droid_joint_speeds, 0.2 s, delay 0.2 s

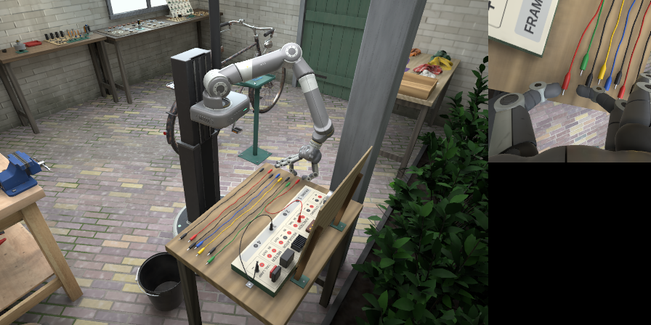R joints -51 69 -46 100 18 56 145, 530 37 33, -19 -41 -89, -94 -18 28, 25, tips 0 -27 159, 30 122 159, 0 22 160, -30 125 157. Torso joints 888. Base. Camera 973 -1177 1039, -43 68 -59, 84 54 1

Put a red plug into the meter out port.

[0.91, -0.34, 0.49, 0.05, 0.34, 0.20, -0.85, 0.85, 0.000, 0.000, 0.000, 0.000, 0.000, 0.000, 0.000, 0.000, 0.000, 0.000, 0.000, 0.000, 0.000, 0.000, 0.000, 0.00]
